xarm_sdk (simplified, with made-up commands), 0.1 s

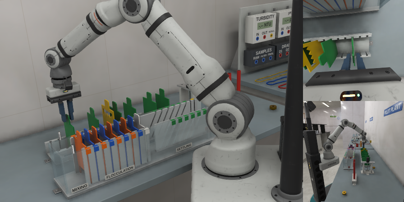R 621 -195 944, 0 0 -100, 76 65 0, 17. Base. Camera 138 931 1422, 14 -93 -35, -99 -13 -7
arm.set_servo_cartesian([621.0, -194.7, 944.0, 179.9, 0.2, 130.5])
arm.set_gripper_position(132)
base.move(0.0, 0.0, 0.0)

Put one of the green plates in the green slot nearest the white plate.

arm.set_servo_cartesian([621.0, -194.7, 944.3, 179.9, 0.2, 130.5])
arm.set_gripper_position(1)
